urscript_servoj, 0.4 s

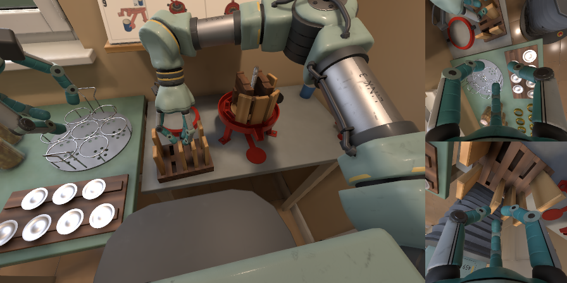R joints 107 10 -102 90 -88 103 -51, 416 13 159, -31 1 -95, 5 -100 -3, 22, tips 0 -19 147, 16 9 146, -17 9 146. L joints 119 56 -75 125 -100 116 -129, 366 205 328, 21 -24 -95, -96 -25 -15, 48, tips 0 32 146, 28 -16 147, -28 -16 147. Torso joints 254. Base. Head -11 51. Camera 100 -13 523, 61 -12 -78, -19 -98 0
servoj([1.8602, 0.1820, -1.7767, 1.5646, -1.5372, 1.7990, -0.8901]) # right
rq_move(215) # right
set_thumb([0.000, -0.019, 0.147]) # right
set_index([0.016, 0.009, 0.146]) # right
set_middle([-0.017, 0.009, 0.146]) # right
servoj([2.0843, 0.9796, -1.3065, 2.1767, -1.7394, 2.0163, -2.2472]) # left
rq_move(169) # left
set_thumb([0.000, 0.032, 0.146]) # left
set_index([0.028, -0.016, 0.147]) # left
set_middle([-0.028, -0.016, 0.147]) # left
set_torso([0.254])
set_base([0.000, 0.000, 0.0000])
set_head([-0.1946, 0.8915])

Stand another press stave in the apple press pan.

servoj([1.8602, 0.1871, -1.7767, 1.5706, -1.5378, 1.7977, -0.8880]) # right
set_index([0.017, 0.009, 0.146]) # right
rq_move(170) # left
set_middle([-0.028, -0.016, 0.146]) # left
set_base([0.000, 0.000, 0.0001])
